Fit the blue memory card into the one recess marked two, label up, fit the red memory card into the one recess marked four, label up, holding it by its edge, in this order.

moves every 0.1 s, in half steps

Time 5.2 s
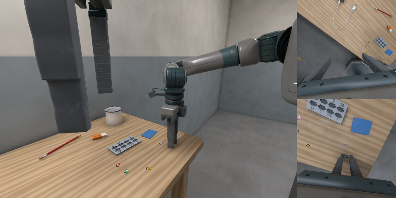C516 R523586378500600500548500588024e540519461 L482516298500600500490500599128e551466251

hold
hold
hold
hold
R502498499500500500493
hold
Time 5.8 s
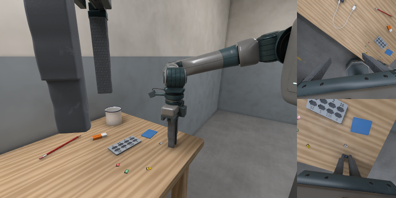C516 R523586378500600500548500588017e540518461 L482516298500600500490500599128e551466251

R500500500
hold
R500500500500500500496
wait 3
R494486502
R481472501498504501500
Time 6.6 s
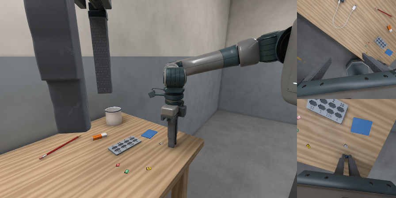C516 R523586378500600500548500588014e540518461 L482516298500600500490500599128e551466251

R451462503498508501500
R419460506498514501500
R389470510501518502500
R370482511501520502500
R362492513501520502500
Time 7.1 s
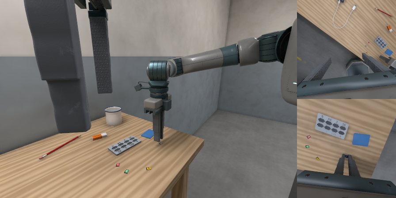C516 R506580380500600500556500583015e537514459 L482516298500600500490500599128e551466251

R360496511500520503500
R373500512500520503500
R389502510500518503500
R415506509500516503500
R443510506500514503500
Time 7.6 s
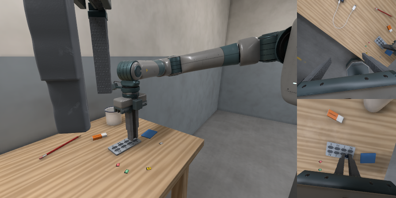C516 R482580382501600500566500575015e533512451 L482516298500600500490500599128e551466251

R468512503
R486510500
R496508501
hold
hold
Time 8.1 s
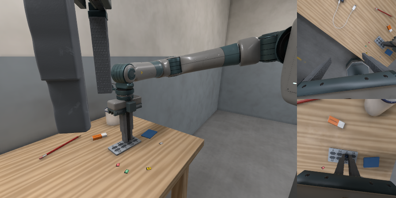C516 R478582383500600499569501572015e533513449 L482516298500600500490500599128e552466251

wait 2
R500500500
R498502501
R498504501502502499500
R498504501
R500504500
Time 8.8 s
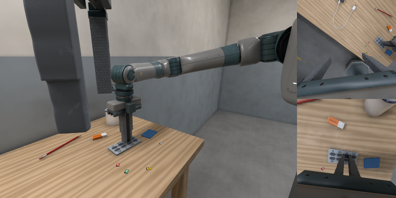C516 R477583383500600500570500572015e533513448 L482516298500600500490500599128e552466251

R500504500
hold
hold
R503500500
hold
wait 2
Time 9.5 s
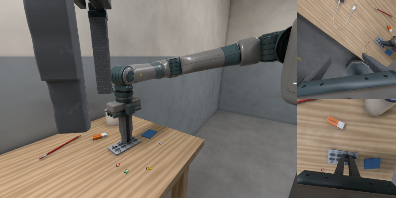C516 R477584383500600500570500572015e533514448 L482516298500600500490500599128e551466251

R503496500
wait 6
R503498500500498500506
hold
hold
hold
hold
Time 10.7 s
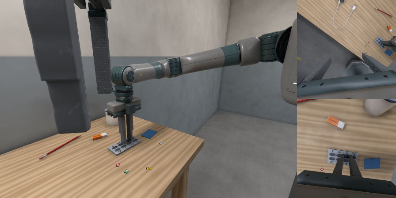C516 R477584383500600500569500572021e533513448 L482516298500600500490500599128e552466251

hold
R503488493500498500500
R501476484500490500505
R499468461500474500500
R499466440500456500505
R500474417500440500500
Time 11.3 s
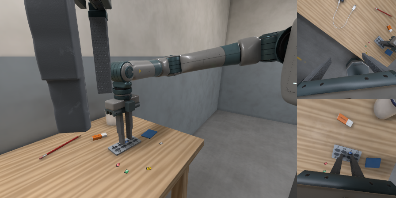C516 R477580377500600500557500582029e531511444 L482516298500600500490500599128e552466251

R498482404500430500503
R497490396498424501500
R497498396498422501500
R498508408498428501500
R499514422501436502500
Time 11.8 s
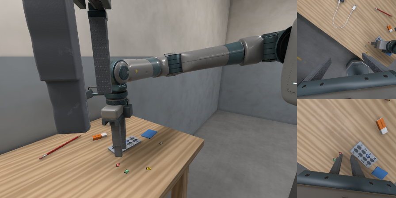C516 R475579357501600500510500600032e528509427 L482516298500600500490500599128e551466251

R499518444501454502500
R499518464501472502500
R500516483498486501500
R503512493
R502508499
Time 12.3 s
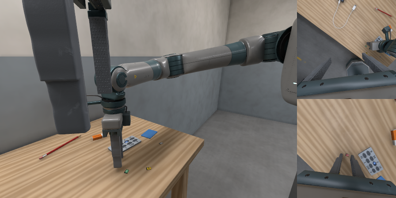C516 R475583351500600500493500600032e527510419 L482516298500600500490500599128e552466251

hold
hold
hold
hold
R502500503500500500492
R501502504
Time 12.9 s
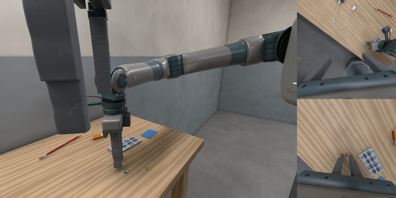C516 R475583351500600500493500600024e527511419 L482516297500600500490500599128e552466251

R499504506
R499506506
R498508504
R500508503
R501508502
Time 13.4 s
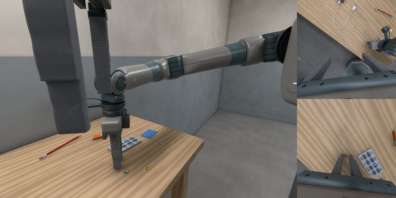C516 R474585352500600500493500600024e527511419 L482516298500600500490500599128e552466251

R503506500
R503504500
R503504500
R501504502
R501506502
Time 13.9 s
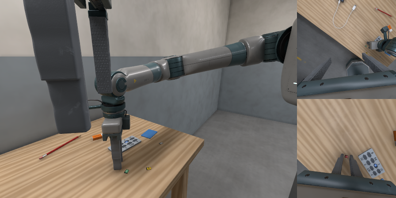C516 R474586352500600500493500600024e527512418 L482516298500600500490500599128e552466251

R501498502
hold
hold
hold
hold
R503498500
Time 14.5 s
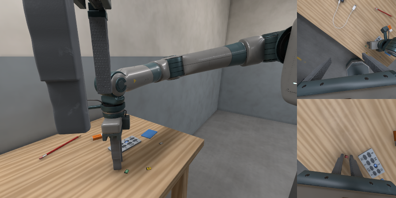C516 R474586352500600500493500600024e527512418 L482516298500600500490500599128e551466251

R503498500500500500492
hold
hold
hold
R503498500500500500497
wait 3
R503488508501504502500
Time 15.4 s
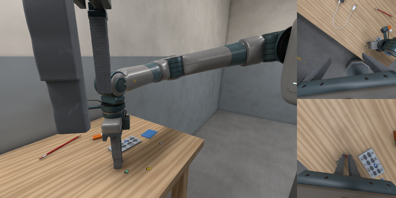C516 R474586352500600500493500600015e527512418 L482516298500600500490500599128e552466251

R506476515501510502500
R512464538501528502500
R521462561500546500500
R529470585500562500500
R532480600499570498500
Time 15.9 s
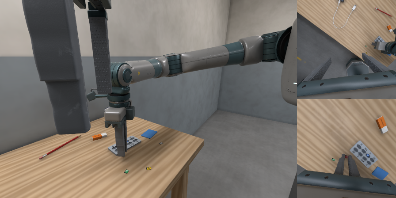C516 R477580361499600501519499598015e528510428 L482516298500600500490500599128e552466251

R535490608499576498500
R537496607499576498500
R534500599500572500500
R529504585500564500500
R522506565500546500500
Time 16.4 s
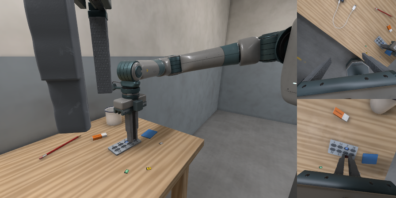C516 R484580381499600500563500578015e533511449 L482516298500600500490500599128e552466251

R517510544500530500500
R510510525
R505508511500506497500
R503506505
hold
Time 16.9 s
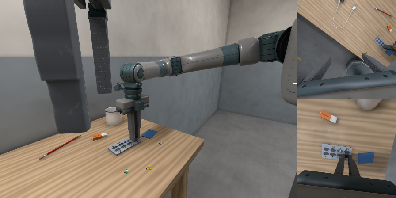C516 R485582385500600500570500571015e535513454 L482516298500600500490500599128e551466251

R503502500
hold
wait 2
R502500499
R503502498500500503500
R503504498
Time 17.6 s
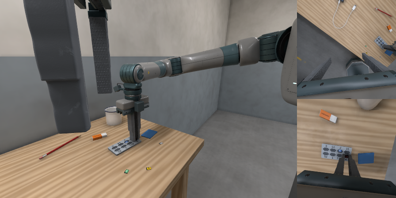C516 R485583385500600500570500572015e535513454 L482516298500600500490500599128e551466251

R503504498
hold
R502502499
hold
hold
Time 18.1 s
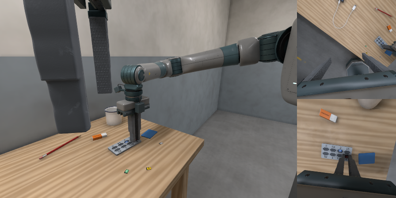C516 R485584385499600500570500572015e535514454 L482516298500600500490500599128e551466251

R503500500
hold
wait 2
R502498499500498500506
hold
hold
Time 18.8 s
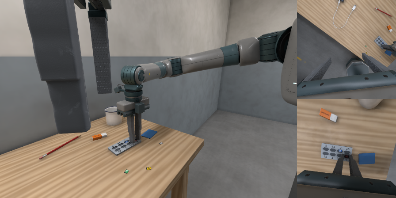C516 R485584385500600500569500572021e535514454 L482516298500600500490500599128e551466251

hold
R503494500
R503478500
R503456500500500500512
R507422500
R515396497500500500519
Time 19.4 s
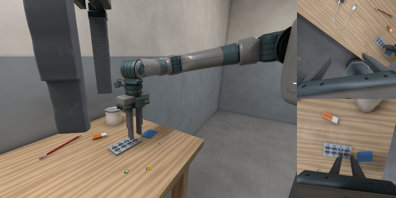C516 R486577385499600500569500572047e535511455 L482516298500600500490500599128e551466251

R527384496
R538386495500500500518
R540408494
R535434497
R523462498
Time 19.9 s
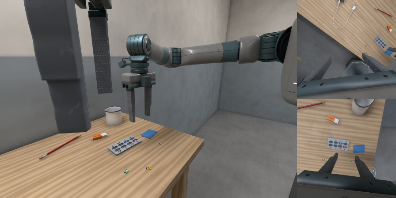C516 R492558384499600500569501572070e534501457 L482516298500600500490500599128e551466251

hold
hold
hold
hold
hold
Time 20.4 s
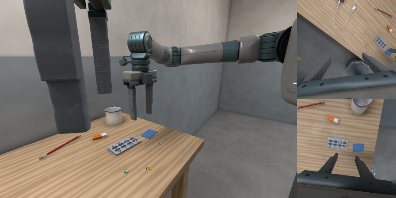C516 R493557384499600500569500572070e534500457 L482516298500600500490500599128e551466251

hold
hold
hold
hold
hold
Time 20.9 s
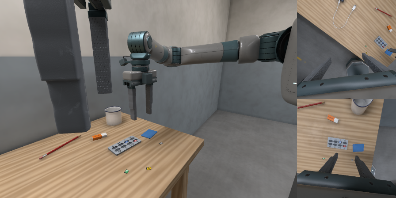C516 R493557384500600500569500572070e534500457 L482516298500600500490500599128e551466251

done
